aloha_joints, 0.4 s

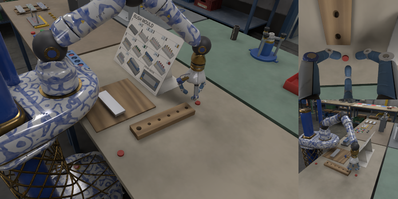R joints 24 56 -23 79 25 50 -98, 502 -337 60, 0 0 -100, 70 71 0, 39, tips 0 -28 132, 24 14 132, -24 14 133. Torso joints 575. Base. Camera -237 -722 707, 58 50 -64, 68 -73 3
[0.410, 0.980, -0.394, 1.379, 0.434, 0.866, -1.718, 0.27, 0.000, -0.028, 0.132, 0.024, 0.014, 0.132, -0.024, 0.014, 0.133, 0.575, 0.000, 0.000, 0.000]

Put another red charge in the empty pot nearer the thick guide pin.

[0.447, 1.112, -0.386, 1.133, 0.429, 0.958, -1.666, 0.27, 0.000, -0.027, 0.132, 0.024, 0.014, 0.132, -0.024, 0.014, 0.133, 0.575, 0.000, 0.000, 0.000]
